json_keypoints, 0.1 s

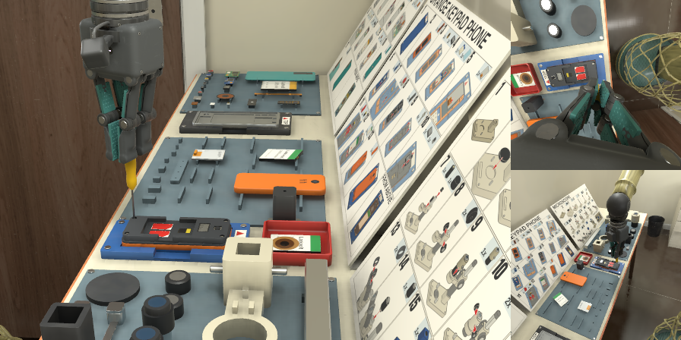R 522 -116 123, -2 0 -100, -90 43 1, 6. Base. Camera 726 -852 404, -6 92 -39, 100 7 0
{"arm": {"points": [523.8, -115.8, 243.4, 533.7, -121.6, 123.2, 509.9, -110.5, 123.6]}, "base": [0.0, 0.0, 0.000]}

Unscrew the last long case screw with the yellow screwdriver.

{"arm": {"points": [523.9, -116.4, 245.8, 529.5, -122.6, 125.7, 514.3, -109.6, 126.0]}, "base": [-0.1, 0.0, 0.000]}
